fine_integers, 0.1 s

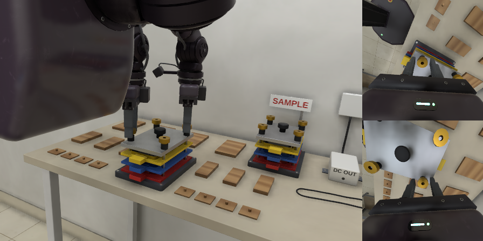R 489 -46 121, 0 0 -100, 91 41 0, 38. L 367 54 120, 0 0 -100, 91 41 0, 38. Base. Camera -201 -371 354, 86 43 -28, 46 -89 6
48949,-4575,12081,17074,26338,0,3818,36655,5428,12026,17033,26356,4,3823,0,0,0

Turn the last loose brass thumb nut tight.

48937,-4605,12008,10457,29607,3,3818,36639,5391,12064,10543,29569,10,3822,-13,-5,-2
